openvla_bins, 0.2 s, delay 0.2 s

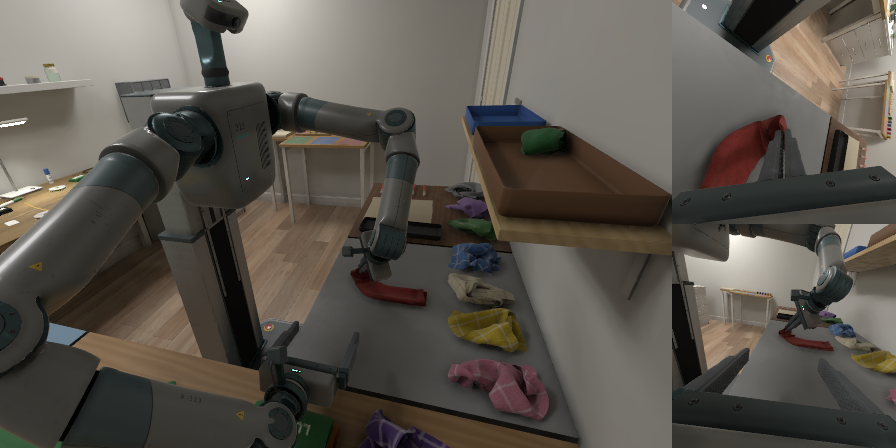R -25 236 685, 28 -23 93, 96 9 -27, 125. L 83 134 978, -14 36 92, -24 -92 32, 4. Camera 1377, -5 -89 -46

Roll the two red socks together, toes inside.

128 128 128 128 128 128 250 128 129 126 131 128 129 12
